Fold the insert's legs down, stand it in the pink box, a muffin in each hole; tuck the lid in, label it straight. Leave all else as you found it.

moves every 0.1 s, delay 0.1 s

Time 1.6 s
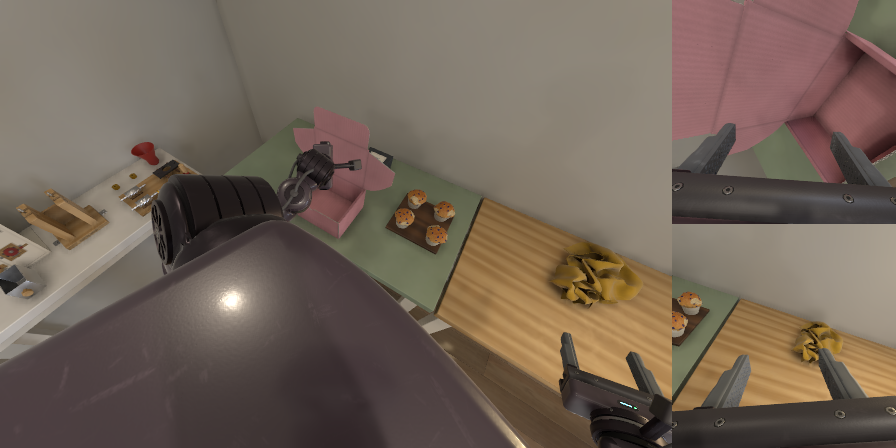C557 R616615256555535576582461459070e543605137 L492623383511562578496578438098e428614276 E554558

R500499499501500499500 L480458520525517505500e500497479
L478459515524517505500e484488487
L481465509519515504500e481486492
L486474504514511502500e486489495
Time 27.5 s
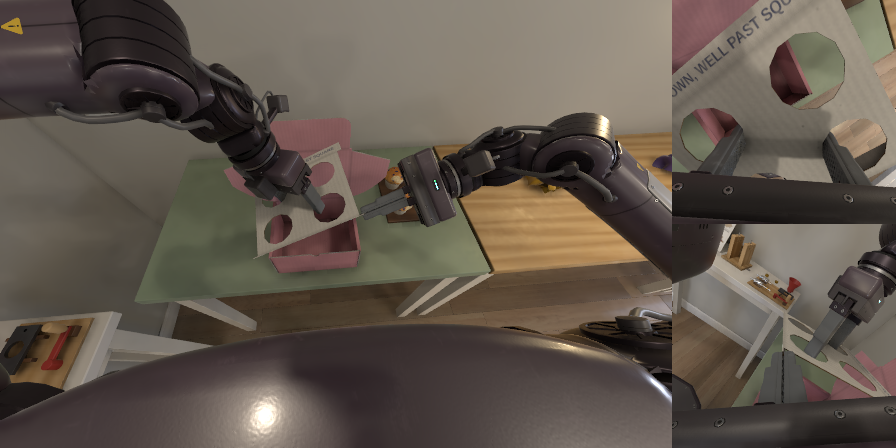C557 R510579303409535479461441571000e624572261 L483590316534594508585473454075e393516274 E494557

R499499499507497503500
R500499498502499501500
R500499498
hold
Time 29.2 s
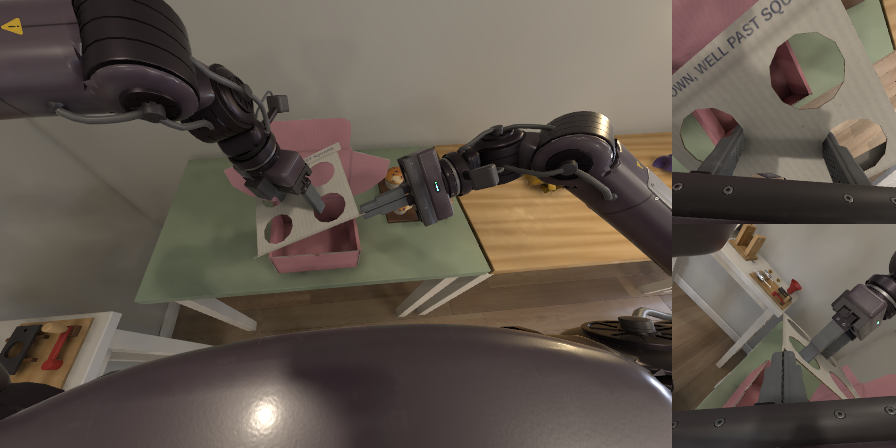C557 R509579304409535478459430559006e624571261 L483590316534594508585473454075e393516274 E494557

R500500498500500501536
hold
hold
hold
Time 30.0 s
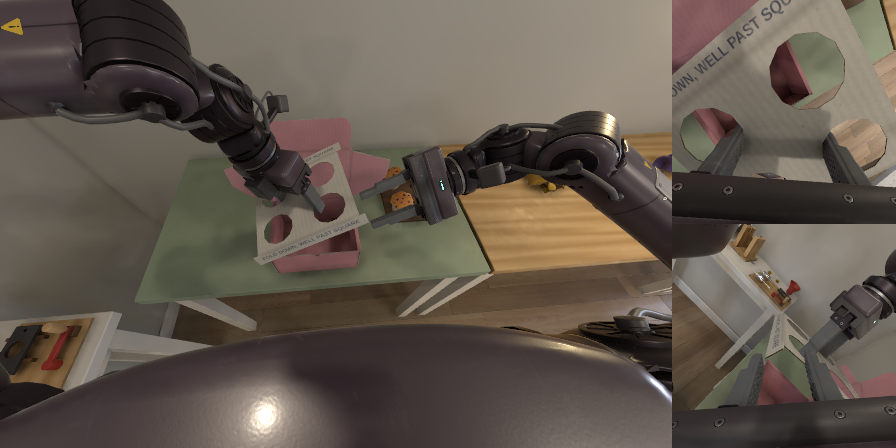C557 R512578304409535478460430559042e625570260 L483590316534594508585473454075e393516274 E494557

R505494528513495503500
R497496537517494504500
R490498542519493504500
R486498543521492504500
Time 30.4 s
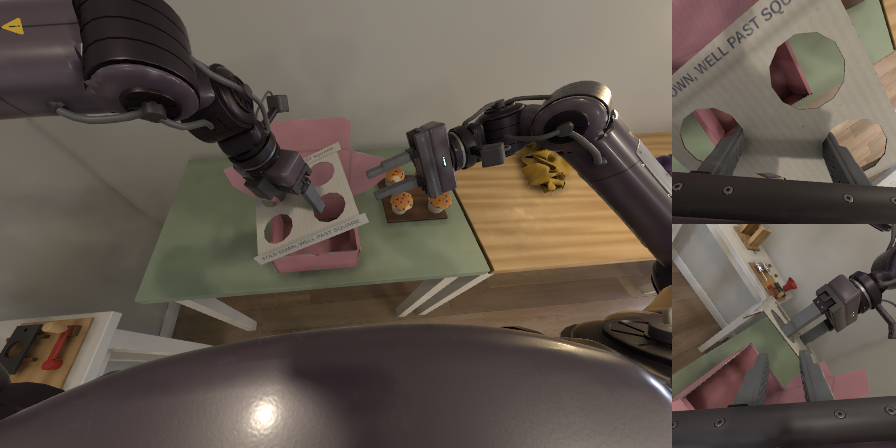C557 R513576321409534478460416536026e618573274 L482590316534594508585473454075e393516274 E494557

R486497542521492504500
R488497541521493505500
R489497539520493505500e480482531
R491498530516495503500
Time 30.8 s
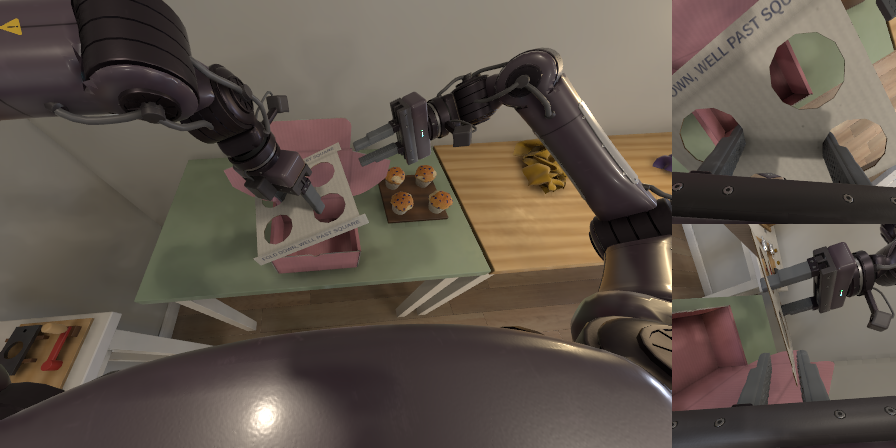C557 R508575337409534477463407508026e610572287 L483590316534594508585473454075e393516274 E494557

R494498521511497502500
R497499509506498501500
hold
R500499498
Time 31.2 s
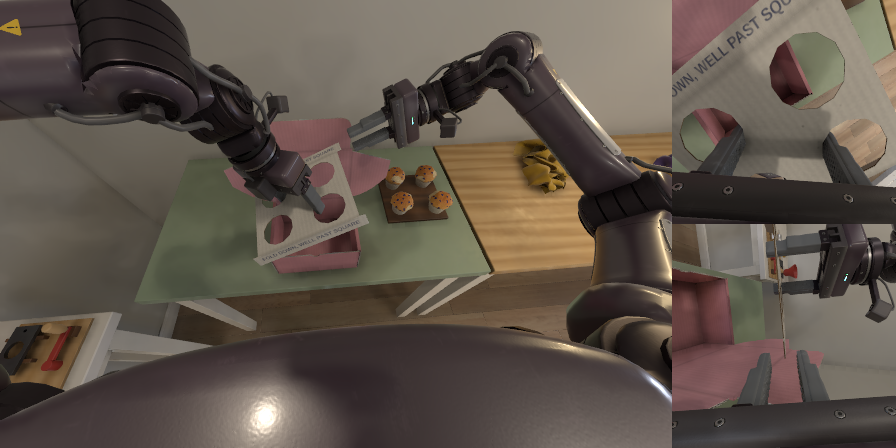C557 R506575345409535477466406493026e605566294 L483590316534594508585473454075e393516274 E494557

hold
R498500499
R492502498
R486504495
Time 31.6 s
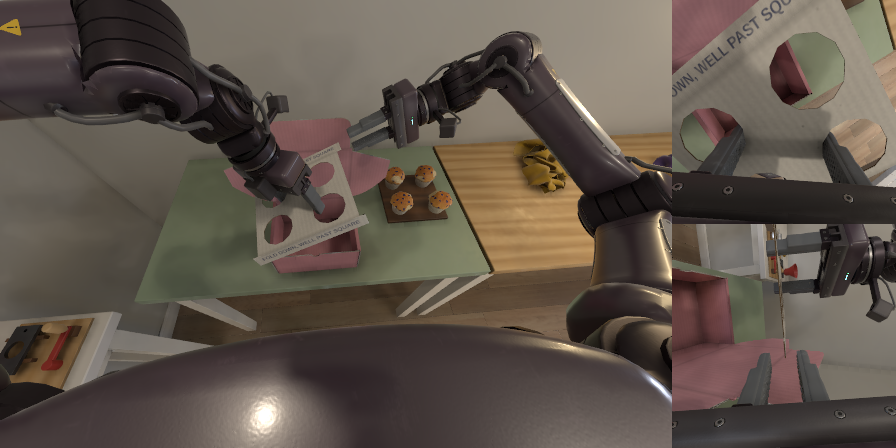C557 R506575345409535478466406493026e604567294 L483590316534594508585473454075e393516274 E494557

R484505494
R485505495500501499474
R491502496
hold
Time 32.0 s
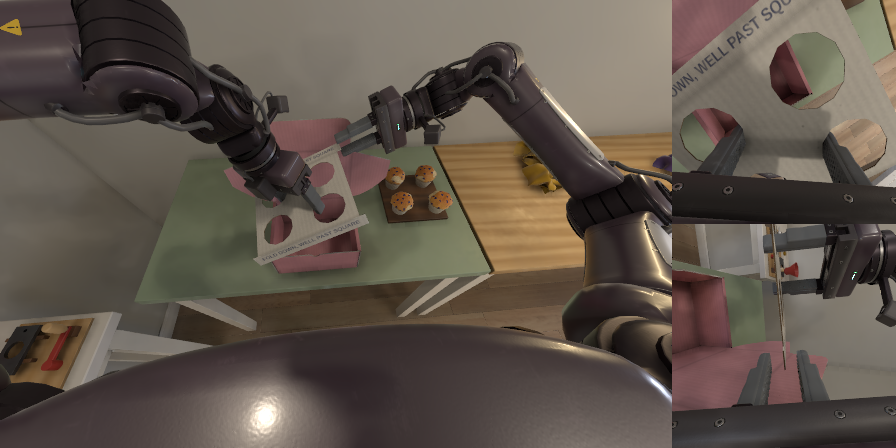C557 R499577344409536478465407493026e603569295 L483590316534594508585473454075e393516274 E494557

hold
hold
hold
R499500499499500500500
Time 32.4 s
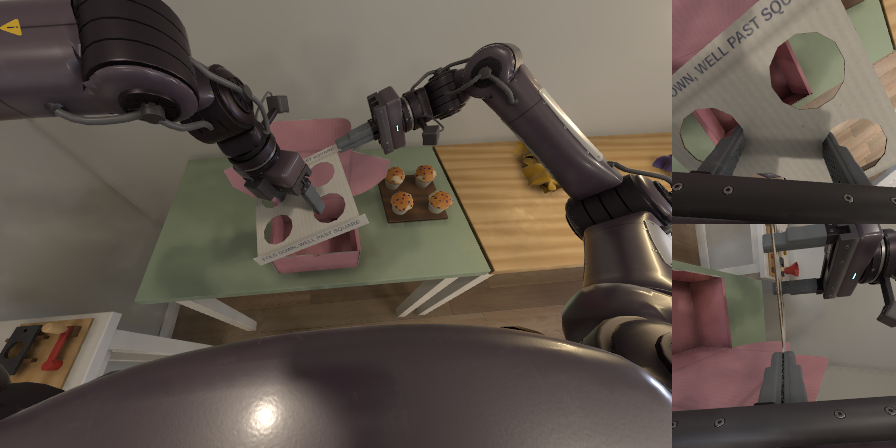C557 R499577344409536478465407493000e603569295 L483590316534594507585473454075e393516274 E494557

R499500498494502499500
R500501498487505497500
R501501498478509494500
R501502498470512492500
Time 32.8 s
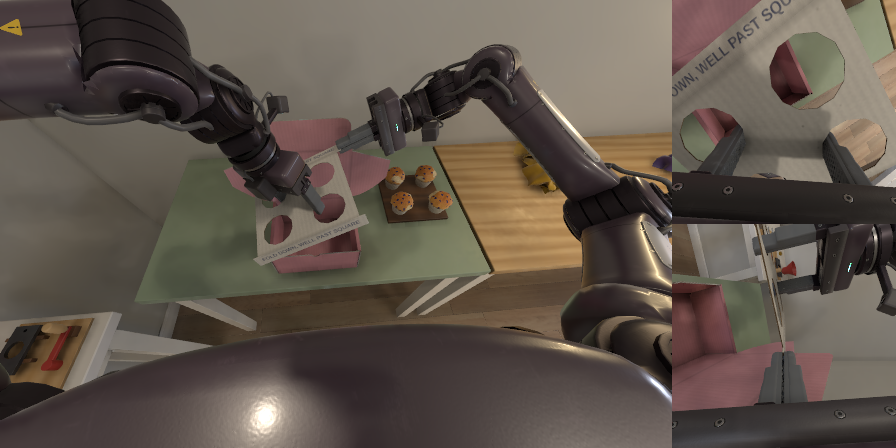C557 R499578344409536478462408509000e602570295 L483590316534594507585473454075e393516274 E494557

R501503497465514492500e498504501
R501503497462515491500e500501499
R501502496461516490500
R501502495461516490500e501501499
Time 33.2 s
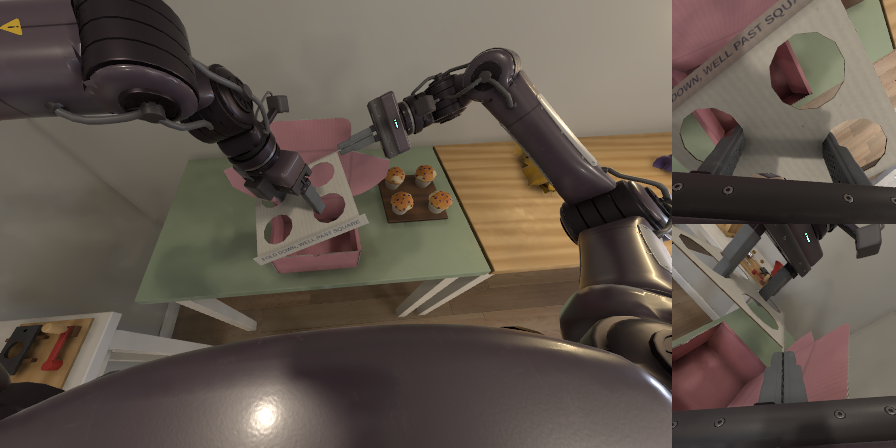C557 R500579343409536478459433562000e602572295 L483590316534594507585473454075e393516274 E494557

R501502495461515491500e502500498
R501501495461515491500
R501500494461516490500e499503500
R500500494461516490500e501500499
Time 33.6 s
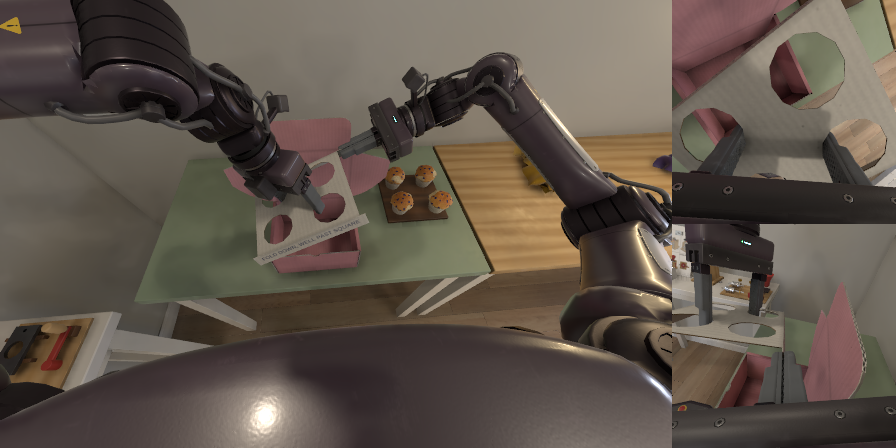C557 R501580342409535478472487595000e603573293 L483590316534594507585473454075e393516274 E494557

R500499494461515490500e499501500
R500498494461515490500e499500501
R500498495464514491500e501498500
R500498495468513492500e499501501
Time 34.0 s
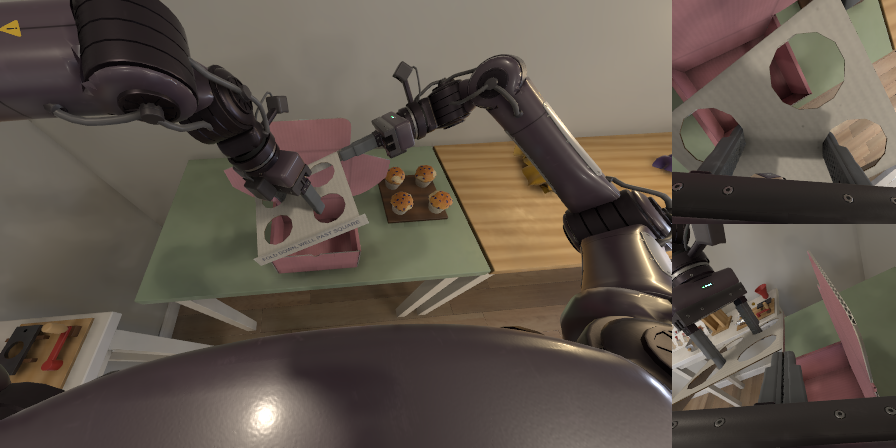C557 R501580340409536479497545589000e604574292 L483590316534594507585473454075e393516274 E494557

R500498496476510494500e497503502
R499499497484506496500e497501503
R499499498492503498500
hold
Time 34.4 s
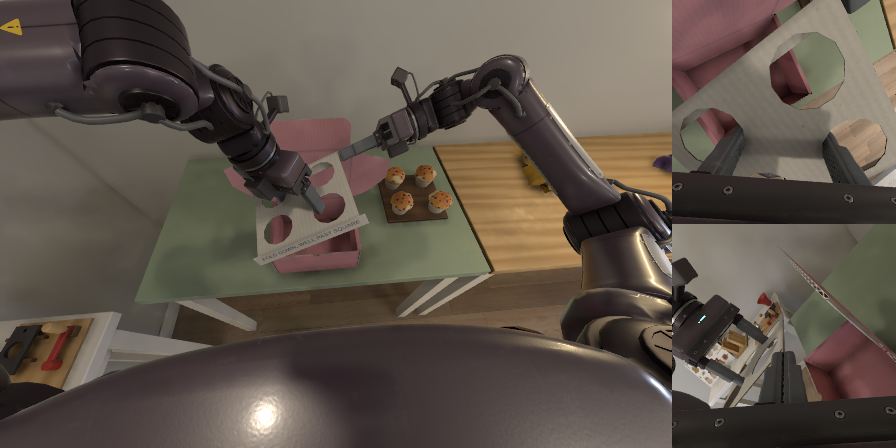C557 R501579339409536479512571570000e604574292 L483590316534594507585473454075e393516274 E494557

hold
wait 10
R500500498499500500540
R500500498499500500540
R499500498500500499540
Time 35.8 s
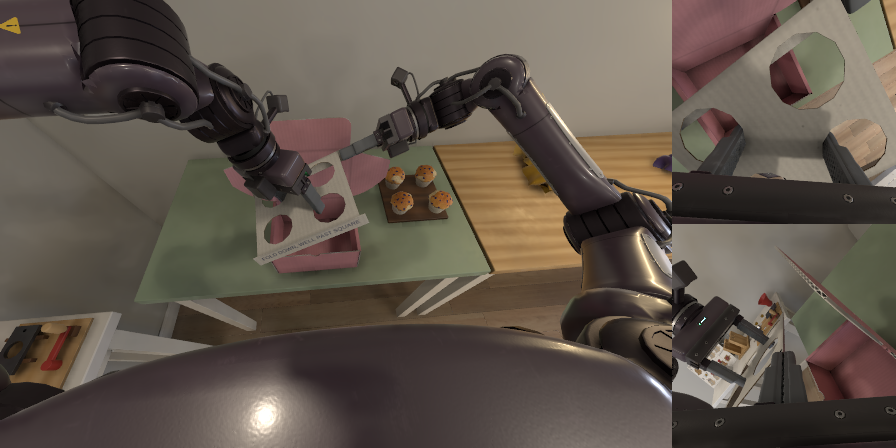C557 R501579339409535479512572569004e604575292 L483590316534594507585473454075e393516274 E494557

R499499498500500499538
hold
hold
R502499499
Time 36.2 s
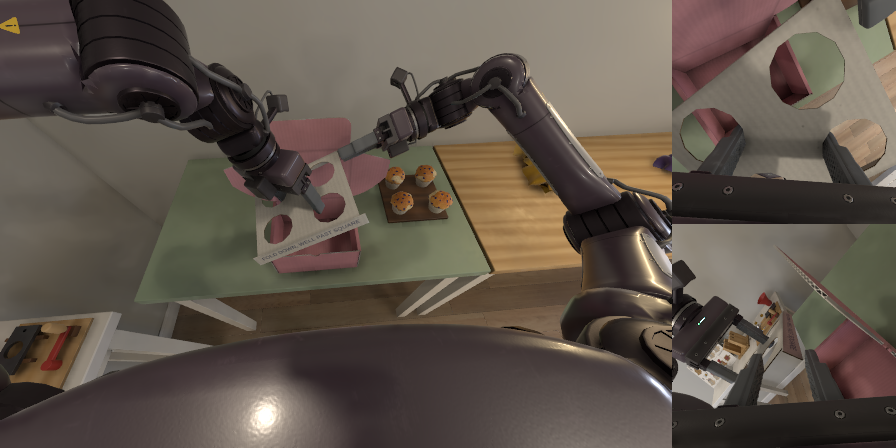C557 R501579339409536479512572569042e604574292 L483589316534594508585473454075e393516274 E494557

R511495501e504491500
R521492503501499500540e510482497 L499501499
R529497503504495499540e511473498 L500508503500501500500
R534506501508491497530e509468501 L501516508500502500500
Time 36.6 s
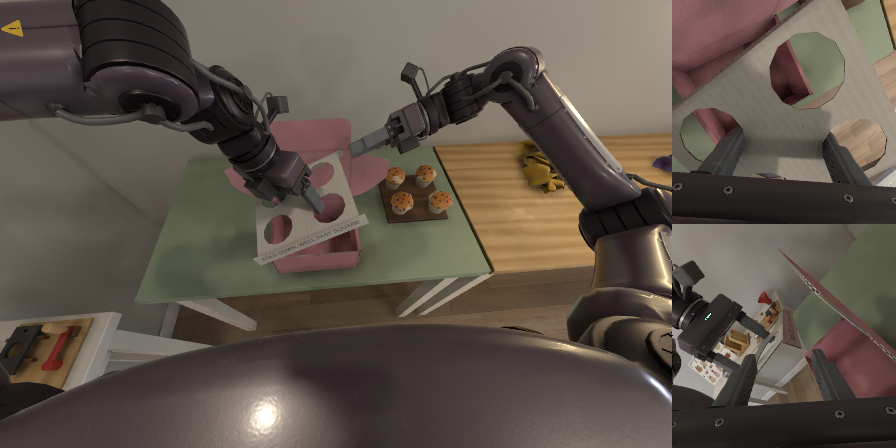C557 R509578340410537477511570571071e608568291 L483591317534594507584473454075e393517275 E494557

R537520498513485494500e502465506 L501524512501503500500
R537532495518480492500e496463511 L500529515501504500500
R536535494519478491500e491462513 L500530516501504501500
R535534493518479491500e491462510 L500528514501504501500
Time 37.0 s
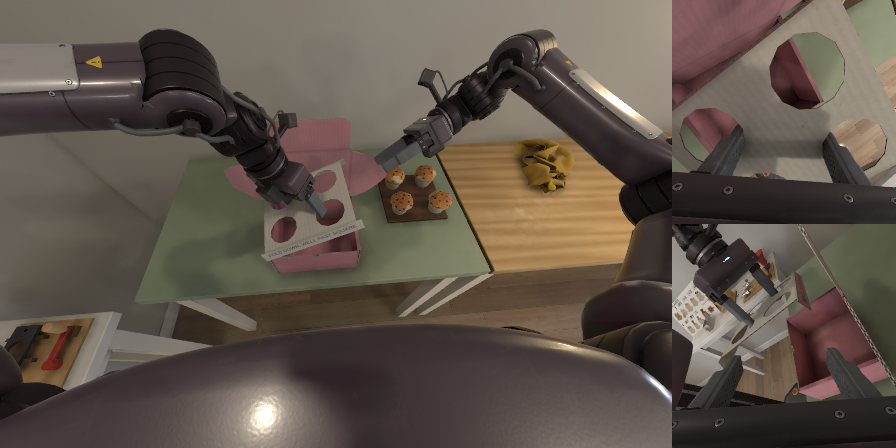C557 R524588339420550466498553585086e609556292 L483602322534594506582474449075e395520279 E494557

R535535494518478491500e488462510 L500527513501504500500
R536538497520476490500e481463512 L500529514501504500500
R534539503520475489500e476465514 L500528514500504500500
R529539509520475489500e473471515 L500521512500503500500
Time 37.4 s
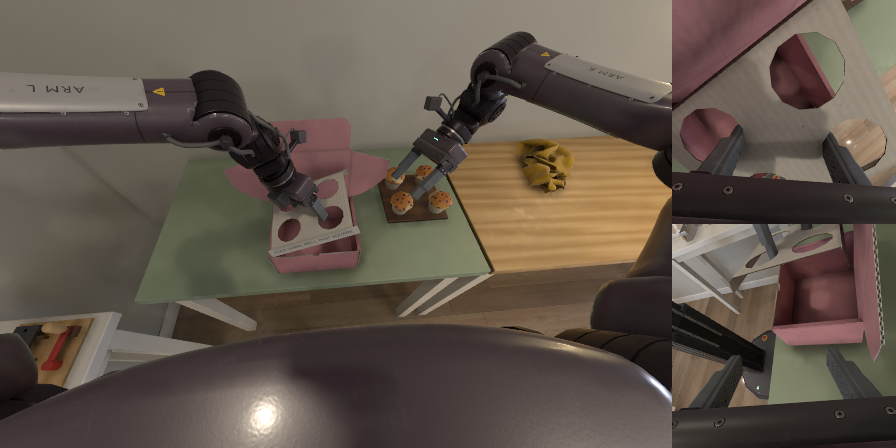C557 R540604339441570460473529592086e605540295 L484615329533594504579475444075e400524286 E494557

R524538515520474489500e473482516 L499513507
R519537519520474489500e474491516 L499505501501501500500
R514536522520474490500
R511535525520474491500
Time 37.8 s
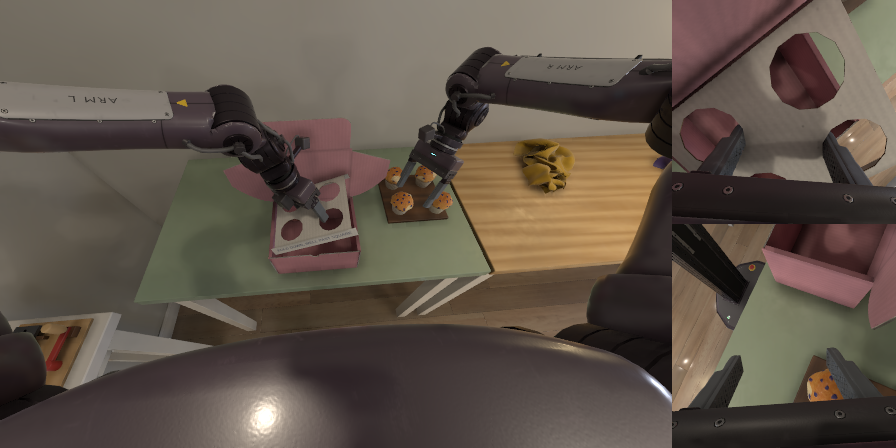C557 R550620346469589466441510580086e595531300 L484620332533594504577475442075e402527288 E494557

R508535528519475491500e481513515
R505534530519475491500e485521514
R503530526516478492500e489522511
R501521519512484494500e491516508
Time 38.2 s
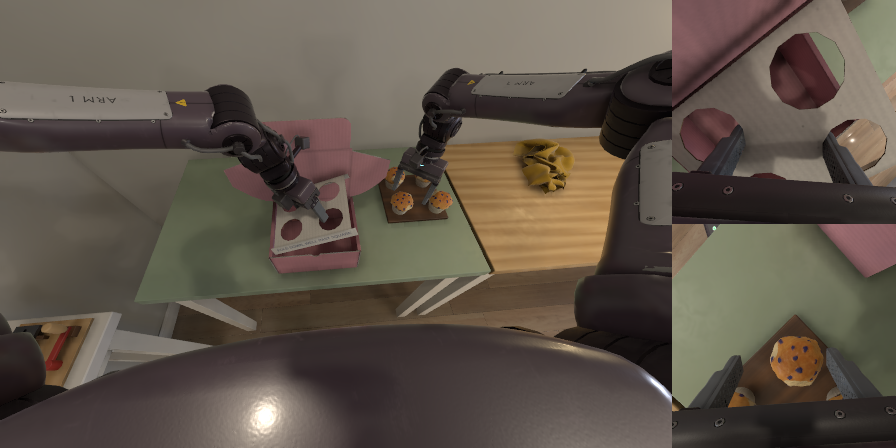C557 R554635360491598485415500553086e588535305 L484620332533594504578475442075e402527288 E494557

R500512510508490496500e494510505
R499505503e495503503
Re496501502
hold
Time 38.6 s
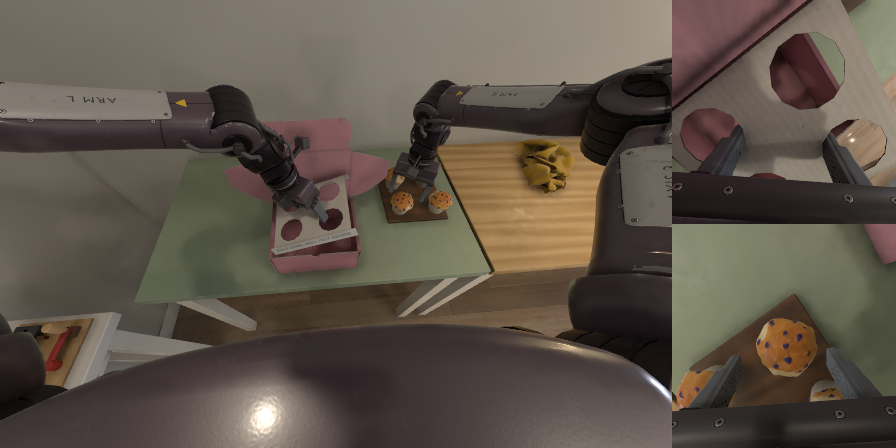C557 R554640364497600493409500542086e586539307 L484620332533594504578475442075e402527288 E494557

hold
L500505502
L499512505
L499516504
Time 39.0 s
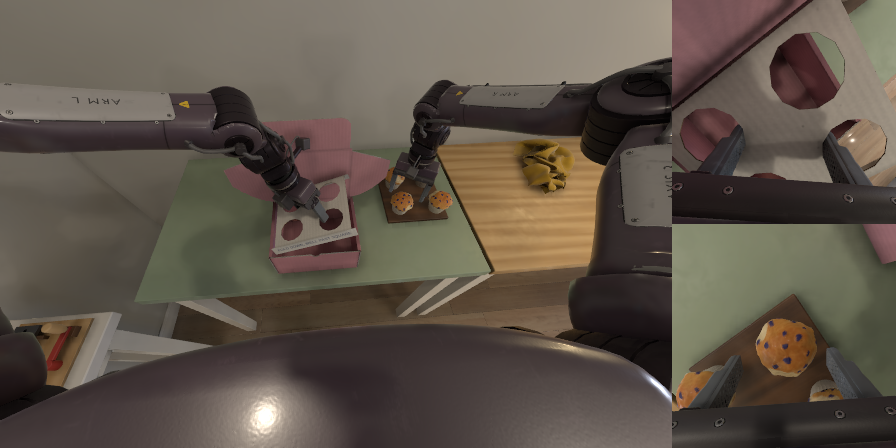C557 R554640364497600493409500542086e586539307 L484621333533594504577475442075e403528289 E494557

L500517501500500499500
L500517499e504508505
L499518498500500500500
L499518498
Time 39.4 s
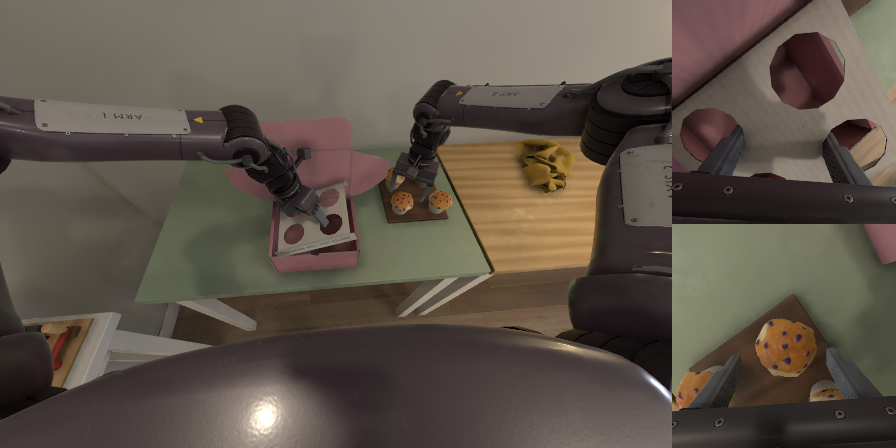C557 R554640364497600493409500542086e586539307 L484629333534594503577474442075e404531291 E494557

L499518499
L499520499
L500523498
L500525498500500503500
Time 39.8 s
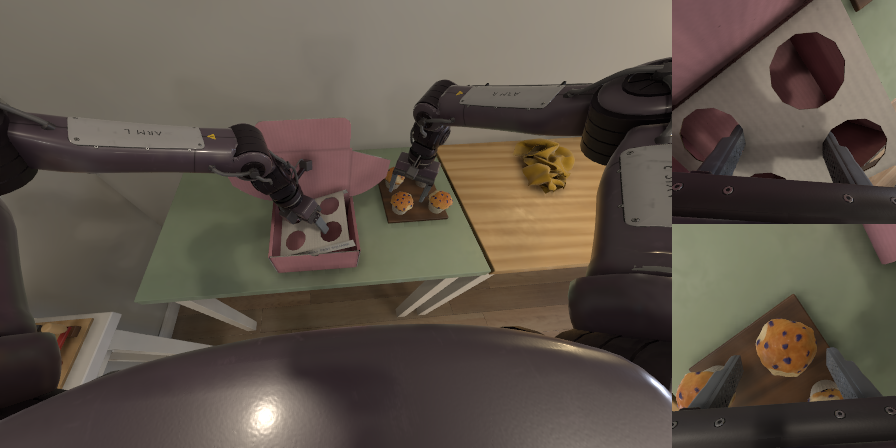C557 R554640364497600493409500542086e586539307 L484638333533594503577475442075e405536293 E494557

L499526499500500507500e522508513
L499524499499500512500
L500520498499500516500
L499519498499500517500
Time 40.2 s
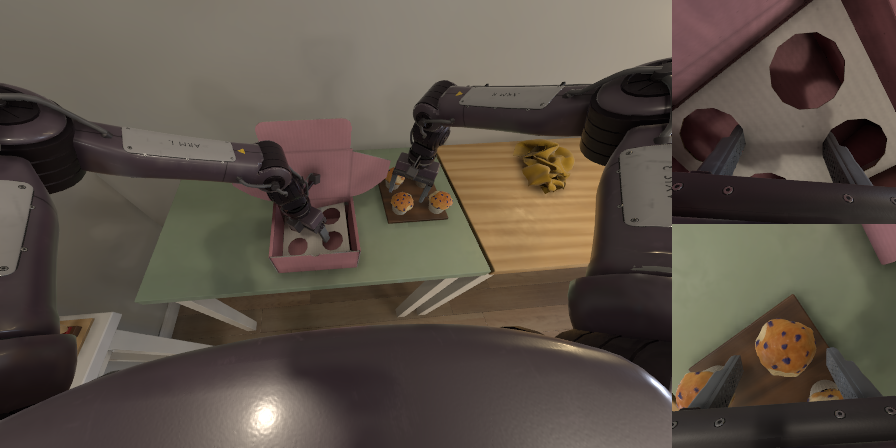C557 R554641364497600493409500542086e587539307 L484650333521598502580484442075e413540298 E494557

L499518498499500516500
L499515498499500511500
L499512498500500506500
L498511499
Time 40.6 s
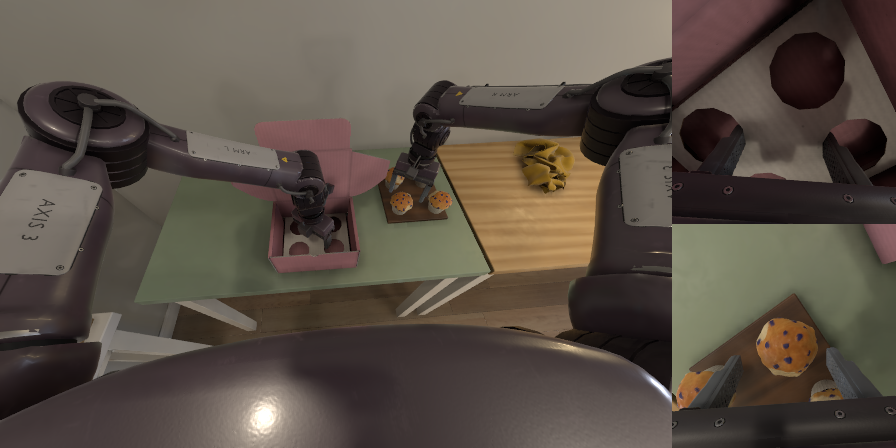C557 R554641364497600493409500542086e586539307 L483657333500600500582500442075e429543303 E494557

L498510499
L499506498
L500501499500500500500
hold
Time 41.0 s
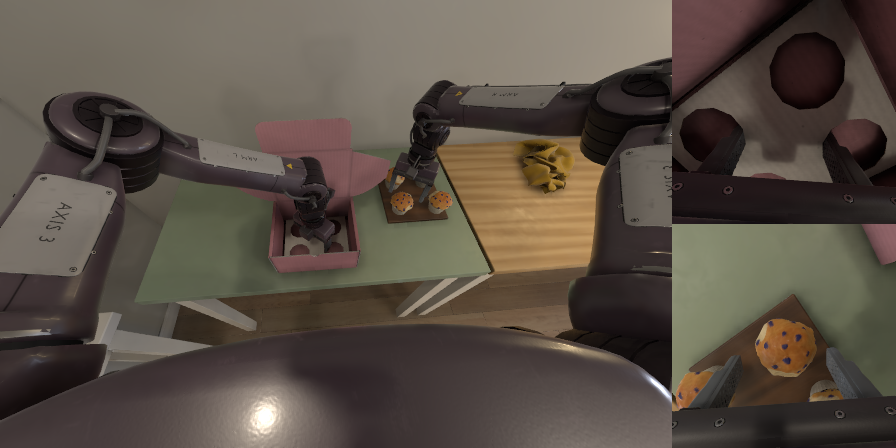C557 R554641364497600493409500542086e586539307 L483661333499600500582501442075e431546303 E494557

hold
L499500499500500500513
hold
hold
hold
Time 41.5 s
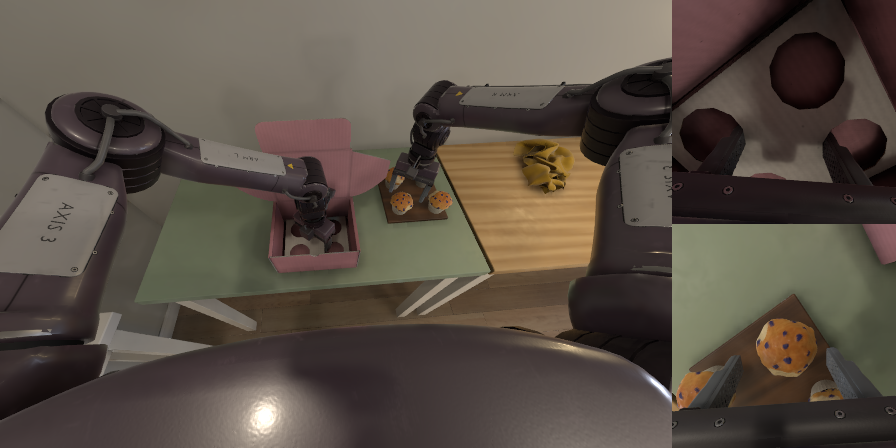C557 R554641364497600493409500542086e586539307 L483661333499600500582501442075e431546303 E494557

hold
hold
R499500498 L499497498e503497500
R499507499e498511503 L499486498e501490499
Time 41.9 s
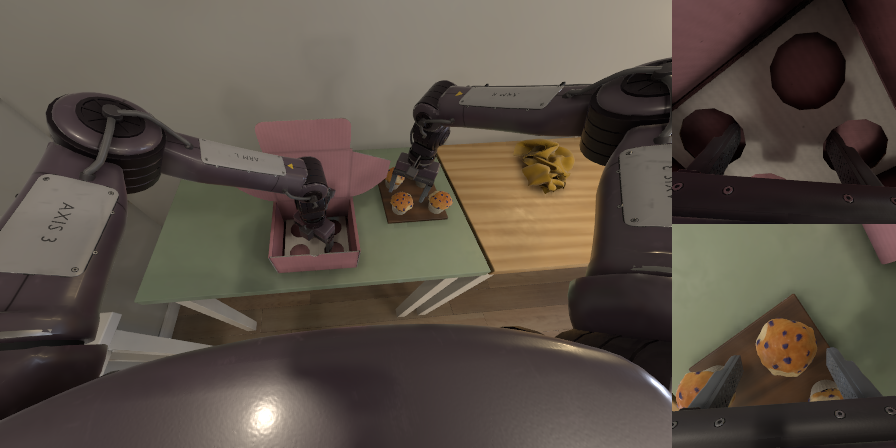C557 R554641364497600493409500542086e586539307 L483661333499600500582501442088e432546303 E494557

R500514499e497518504 L499474499e497485498
R500520498 L500463499e493478496
R499521497 L499454499e492474494
R498518498 L499451499e492472492
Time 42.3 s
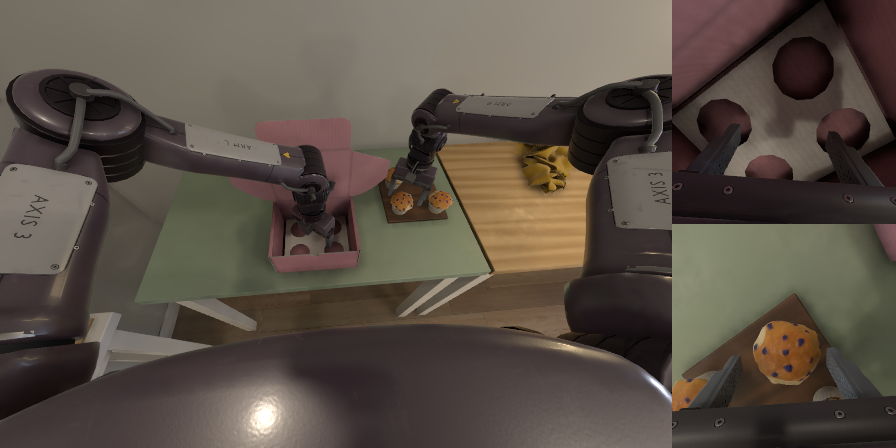C557 R554646364497600493409500542086e586544308 L483651333499600501582501442088e430539302 E494557

R498515498501500500497 L497451498500502500500e493473491
R499508498 L487453497501509500500e487470487
L475456496501518501497
R499499498 L466458495502525502500
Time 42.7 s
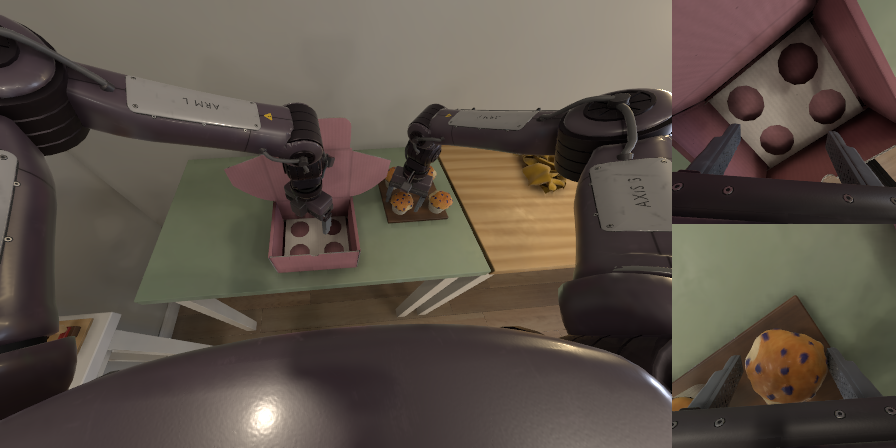C557 R553653364497600494409500542086e585547308 L481629332499600501578501437088e424525297 E494557

R499499498 L462459495502529502500
R500499498500500500497 L460461495502532502500
L460461496503533503500e475473468
R500499499500500500497 L461461498504534503500
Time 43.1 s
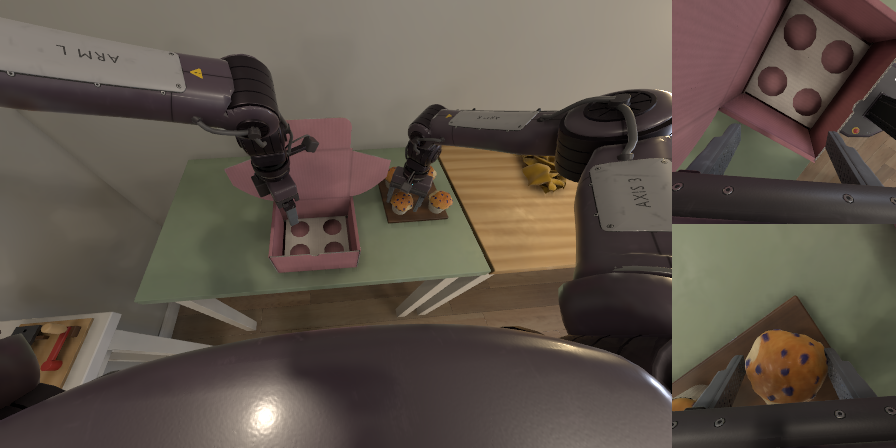C557 R554653364497600494409500542080e586547308 L465611331498600505544506411088e411512285 E494557

L461461500505535503497e471489467
R499499498500500500497 L461463504505538503500e472496469
L463467508505541503497e479496473
R500499499500500500497 L469474513504543504500e484502484
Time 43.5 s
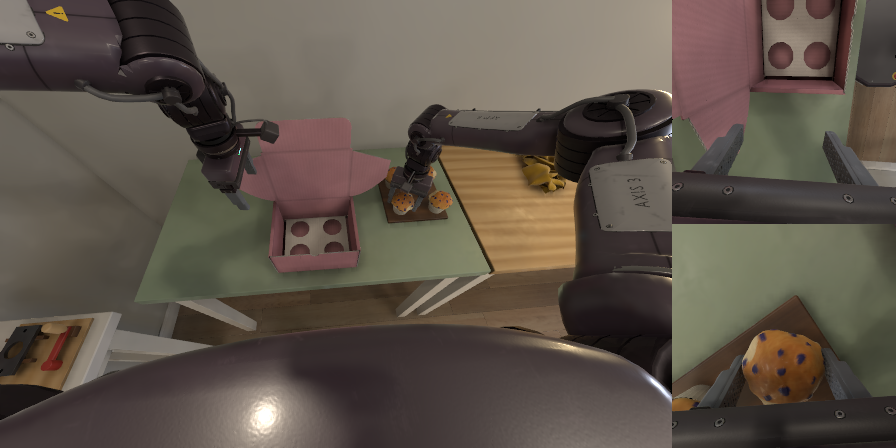C557 R554653364496600494409500542074e585548309 L448594332500599514491514401082e398505270 E494557

L475482518503543504497
L482489521502544504500e498505504
R500500499500500500497 L488494523502544504497e504504510
R500500499 L492498524502544504500e507507516
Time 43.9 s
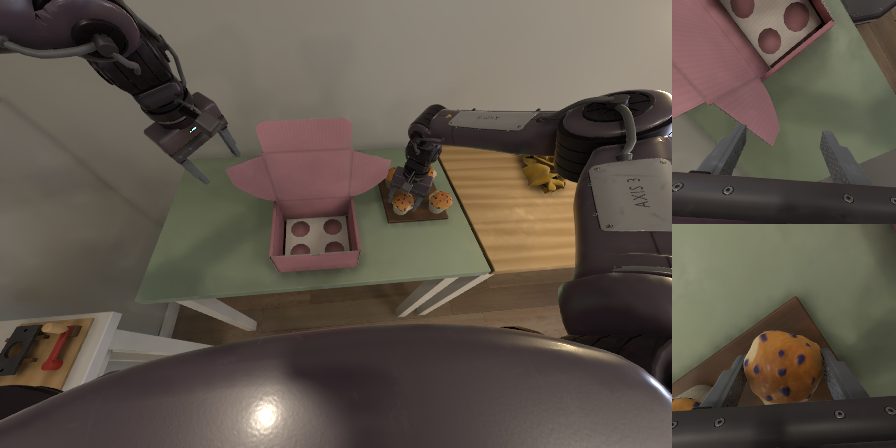C557 R554653364496600493409500542071e586548309 L436586341506598517427516434073e394507266 E494557

L495500524502544503497e510506519
R500500499500500500497 L498502523502544503500e512506521
L499503522503544503497e514507522
L500503521503543502500e515508522
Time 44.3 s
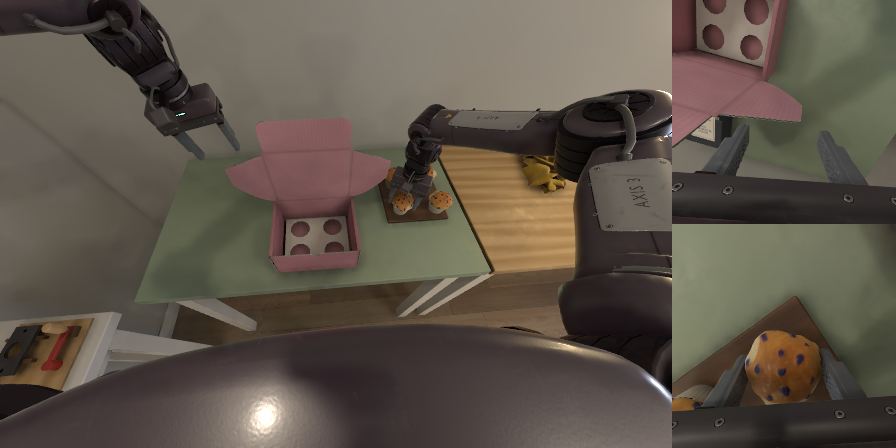C557 R554653364496600493409500542068e586548309 L434586352511598513401512494067e398509273 E494557

R500499499500500500497 L501503519503544501497e518506522
L501504517504544502500e519506521
L501505516504544502497e521508522
R500499498501500500497 L501506515504544502500e523508522
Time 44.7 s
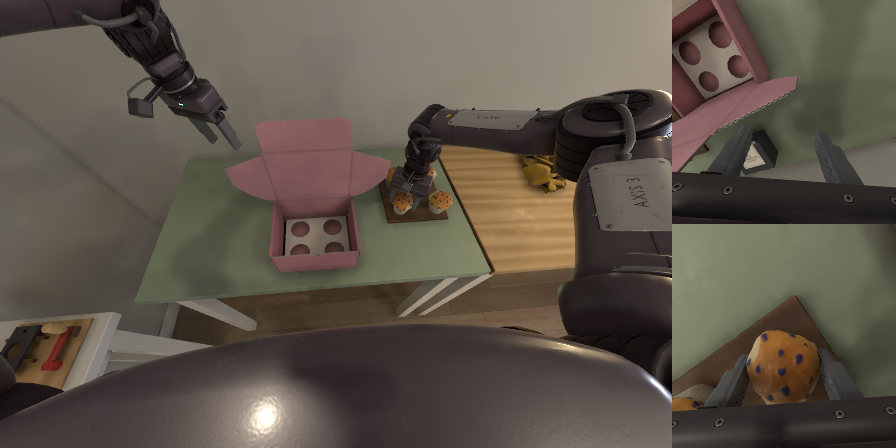C557 R554653364497600493409500542066e585547309 L434588360516598509414509550064e403511279 E494557

L501506515505543502497e523509521
L500506514505540502500e524510520
R500500498500500500497 L499506511504536501497e524510519
L499504508503528501500
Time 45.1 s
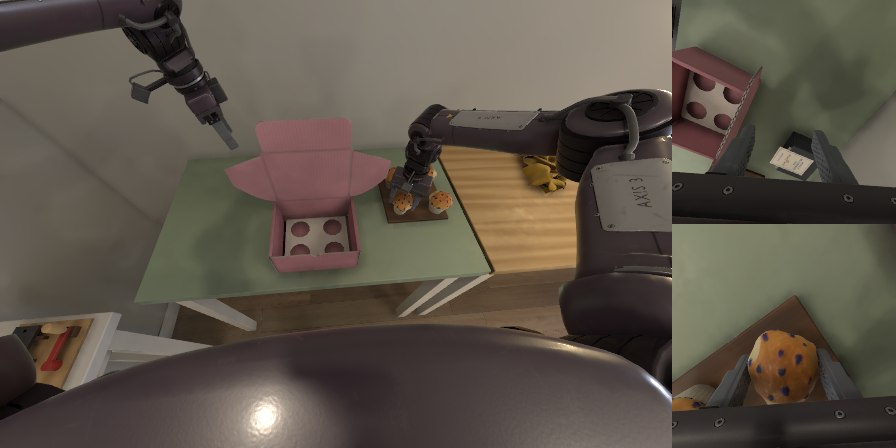C557 R554653364497600494409499542063e586547308 L435591368517598503468502595055e414515288 E494557

L500502505502518501497
L500501501501509501500
R500499498500500500497 L500500498501503500497
R500499498500500500496
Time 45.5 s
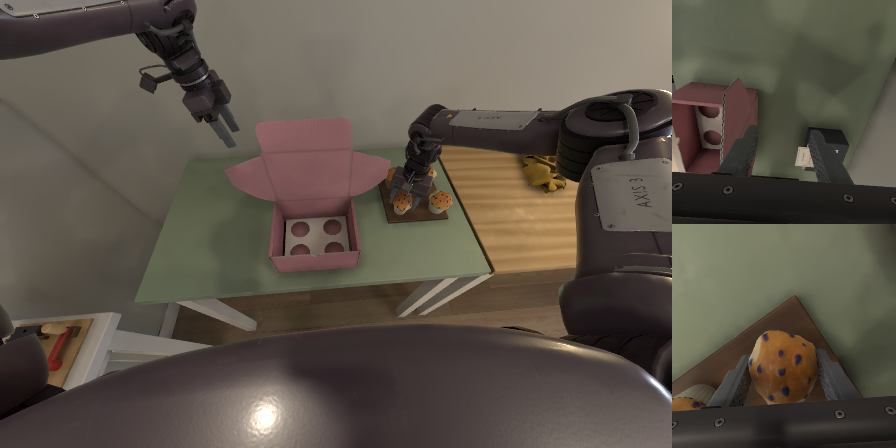C557 R554653364497600494409499542062e586547308 L435592370517599501491500600052e417515290 E494557

R500499498500500500508 L499499498500499500497
R500499499500500500508
L500500498500500500497
hold
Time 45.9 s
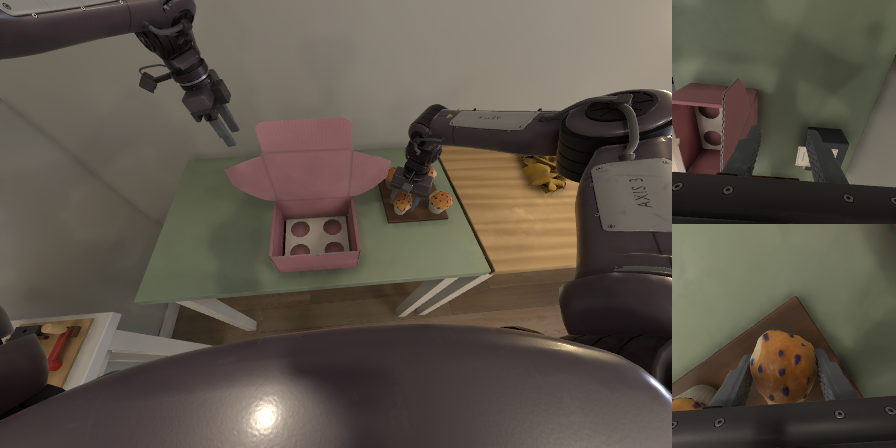C557 R554653364496600494409500542060e586547308 L435592370517599502491500600043e417515290 E494557

R500499499500500500508 L500500498500500500497
hold
L499500497500500500497
hold
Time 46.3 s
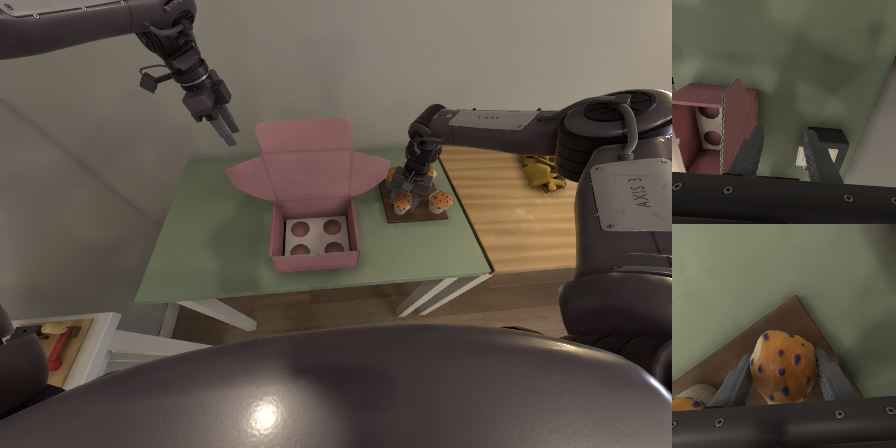C557 R554653364496600493409500542059e586547308 L435592370517599502491500600037e417515290 E494557

L500499498500500500497
hold
R500498498 L500500498500500500497
R500490498
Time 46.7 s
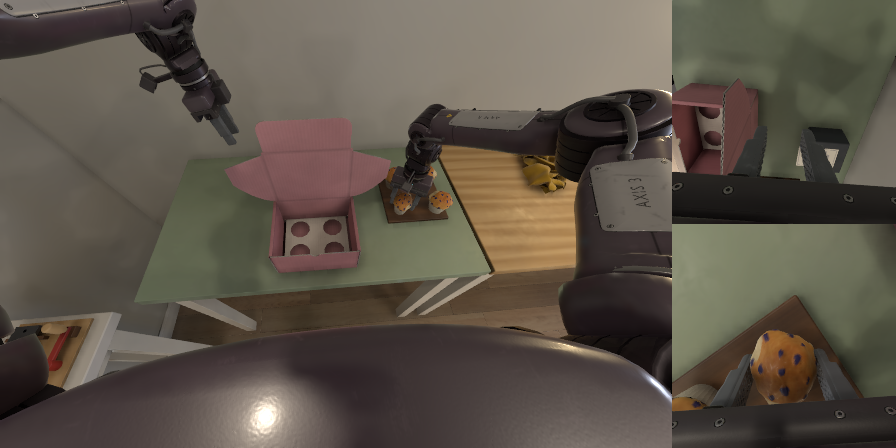C557 R554653364496600493409500542059e586547308 L435592370517599501491500600034e417515290 E494557

R500480497
R504474488
R508473477500501500500
R507473466
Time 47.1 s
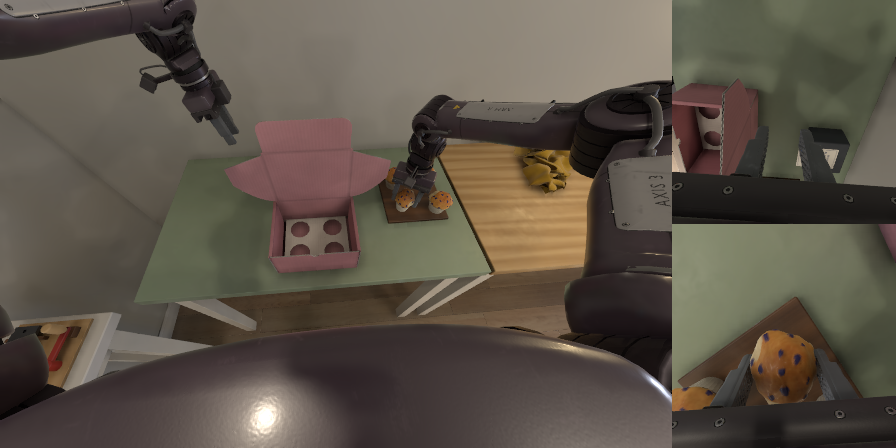C557 R555645360497600494410499543059e593542304 L435592370517599501491500600031e417515290 E494557

R502474459
R490476458499498499500 L500499498
R478478461499496497500
R468478468499497496500
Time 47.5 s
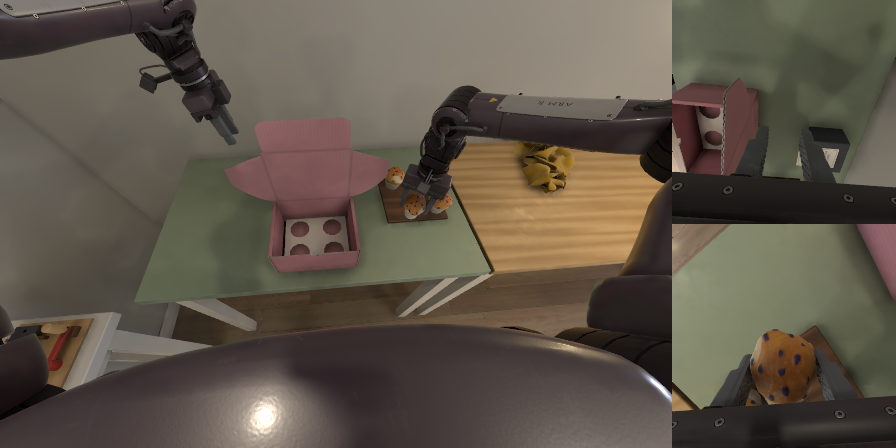C557 R555635346497600494409500542059e601538297 L434592370517599501491500600031e417515290 E494557

R461478473499498496500e477481512
R458478478498499496500e469476515
R458478481498501497500e464476515
R455481484499501498500e463479514
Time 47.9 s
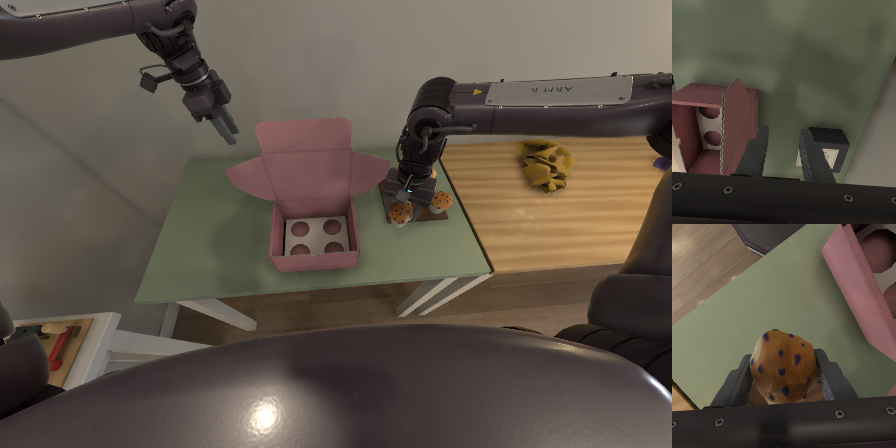C557 R539626334503600493408506539059e595530300 L435592370517599501491500600031e418515290 E494557

R454485486500501499500e462486514
R452491487e458489513
R451496489499501499500e454490512
R452502490e454498512
